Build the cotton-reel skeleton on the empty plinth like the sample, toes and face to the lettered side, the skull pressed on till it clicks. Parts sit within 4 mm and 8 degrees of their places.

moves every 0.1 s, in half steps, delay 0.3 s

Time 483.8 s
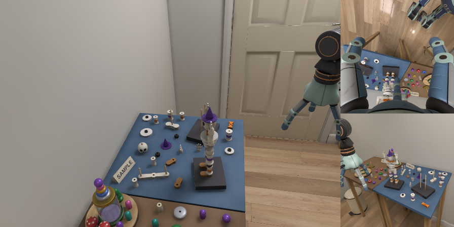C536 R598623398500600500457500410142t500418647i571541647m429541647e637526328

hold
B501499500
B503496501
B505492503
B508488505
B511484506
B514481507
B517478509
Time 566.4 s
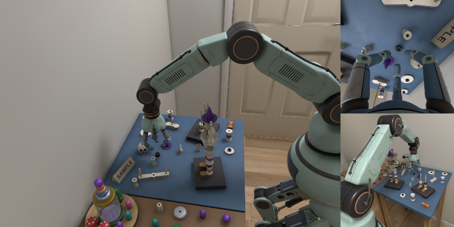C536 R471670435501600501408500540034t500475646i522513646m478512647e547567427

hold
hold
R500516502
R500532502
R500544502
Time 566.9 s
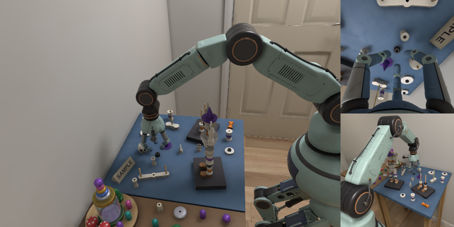C536 R470671434500600501409500541034t500475646i522513646m478512647e547567427

R500548502498498500500
R500540500
R500524500500500500500
R500510500
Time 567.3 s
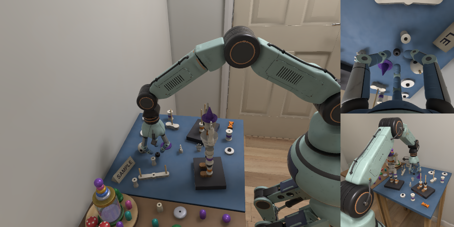C536 R470678435500600501409500541034t500475646i522513646m478512647e544571427

hold
hold
Rt500505500i496497500m505498500
hold
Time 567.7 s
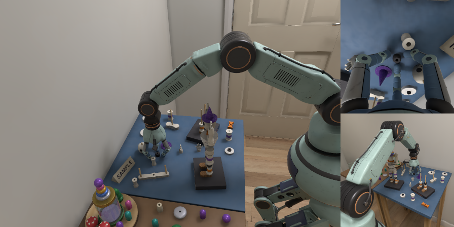C536 R470682435500600500409500541034t500475646i522513646m478512647e543573427

Rt500505500
Rt500505500i496498500m505497500
Rt500505500i496498500m504497500
Rt500505500i496498500m504497500
Rt500505500i496498500m505497500
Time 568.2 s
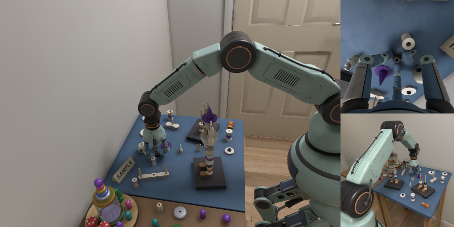C536 R470682435500600500409500541024t500481646i518510647m483510647e543573427

Rt500502499i497498498m503498498
Rt500504497i494496496m507496496
hold
Rt500504498i495497498m506497497
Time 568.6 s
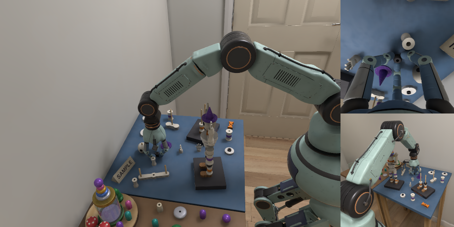C536 R470682435500600500409500541017t500485647i515509647m485508648e543573427

Ri495498498
hold
hold
R502484502
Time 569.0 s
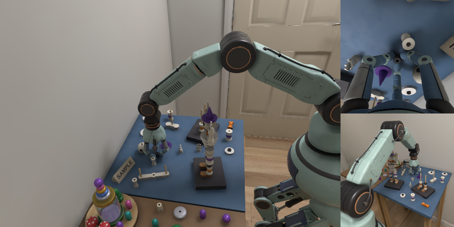C536 R470682435500600500409500541016t500484646i515508646m486508646e543573427

R506464504
R516436509500498500500
R531418517500496500500
R549414528500494500500
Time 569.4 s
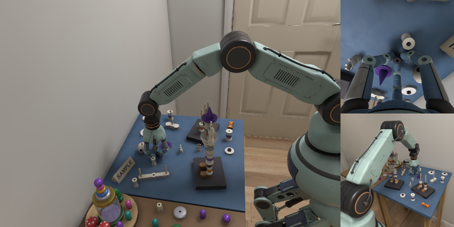C536 R471680435500600500409500541016t500485646i515508646m486508646e545570428

R561420536500492498500
R568424539500492498500
R572430541500492498500
R578438543500490498500
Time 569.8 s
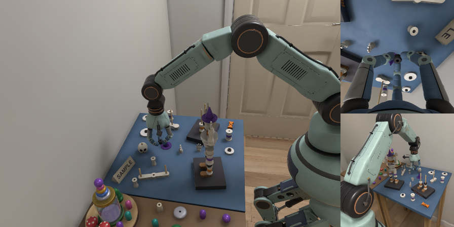C536 R479663440500600500407500538016t500485646i515508646m486508646e556556429

R582446547500490498500
R586458551500490498500
R588470550500488498500
R582480547500488498500
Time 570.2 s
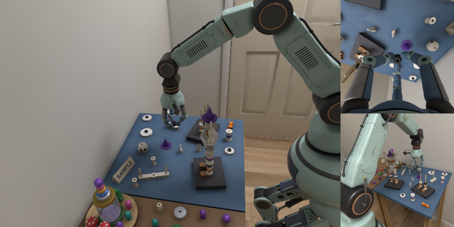C536 R495648449500600500405500531016t500485646i515508646m486508646e571542431

R570488541502492498500
R551494530502494498500
R533496519
R514498507500498500500
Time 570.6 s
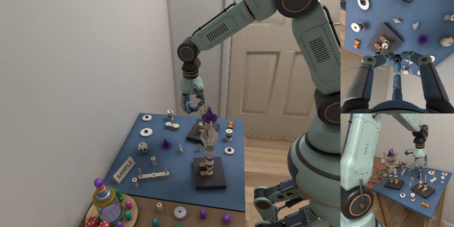C536 R514642459500600500403500523016t500485646i515508646m486508646e584535431

hold
hold
hold
hold
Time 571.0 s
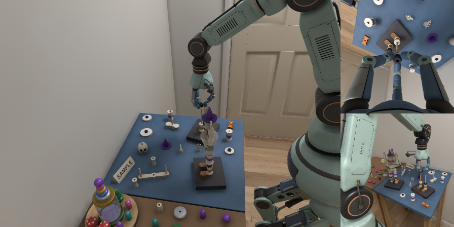C536 R520641462500600500402500521016t500485646i515508646m486508646e587533431

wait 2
R502510496500500498500
R504518494502500498500
R504520494
R502520498
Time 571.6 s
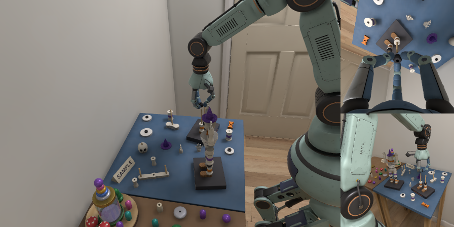C536 R520642462500600500402500521016t500485646i515508646m486508646e587534431

R500530500
R500544500
R500554500
R500560500
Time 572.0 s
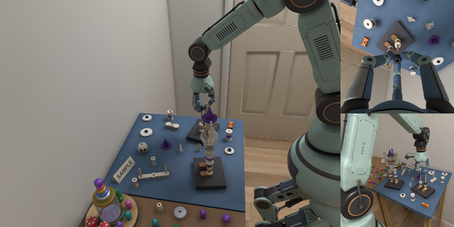C536 R520646461501600501402501521016t500485646i515508646m486508646e585535431

R500554500
R500544500
R500528500
R500514500
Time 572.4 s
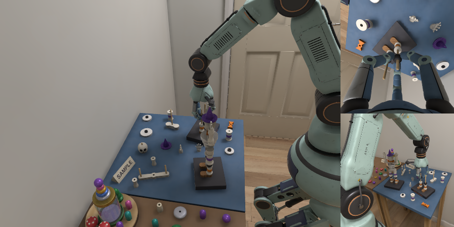C536 R520658461501600501402501521016t500485646i515508646m486508646e578539434

hold
hold
Rt500503499i496498499m503497499
Rt500501500i499499500m501499500
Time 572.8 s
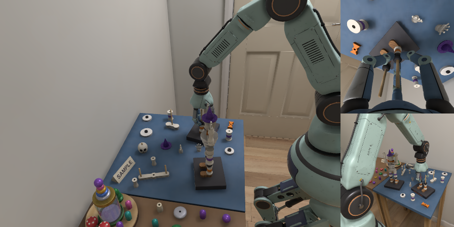C536 R520664461501600501402501521016t500485646i515508646m486508646e576540435

Rt500499500i501501500m499501500
R500502500t500497500i503502500m498502500
Rt500495500i504503500m496503500
Rt500493500i505503500m495503500
Rt500495500i503502500
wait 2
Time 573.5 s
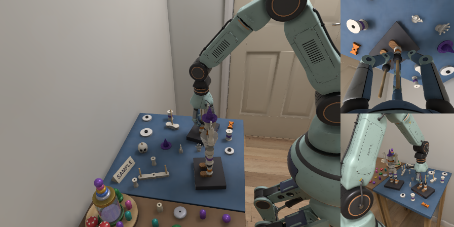C536 R520664461501600501402501521024t500480647i518510647m483510647e576540435

hold
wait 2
R500486500
R500466500
R500440500
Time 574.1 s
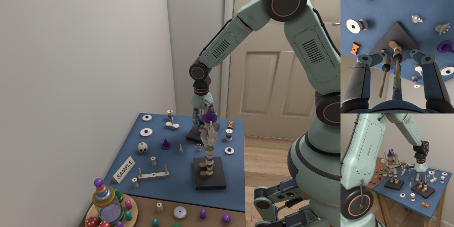C536 R520664461501600501402501521031t500477647i520512647m480512647e576540435

R496420504t500496500i503502500m497502500
R487418515500502500500
R471430529500506500500t500497500
R450456550500510500500
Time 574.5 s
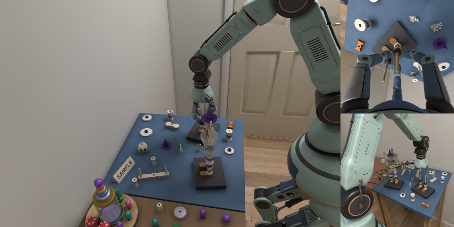C536 R520652461501600501402501521032t500476647i521512647m480512647e583536432

R437482565498512500500
R429504569498512500500
R431520569500510500500
R435538565502510500500
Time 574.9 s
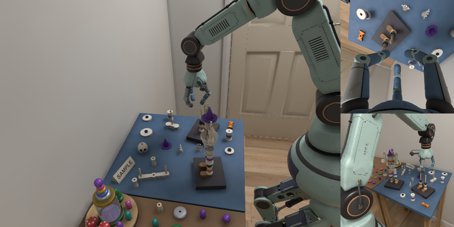C536 R510641471501600500404501527038t500473647i523513647m477514647e579539436

R440554560502510502500
R444564556500510502500
R448568552500510502500
R454562546502508502500
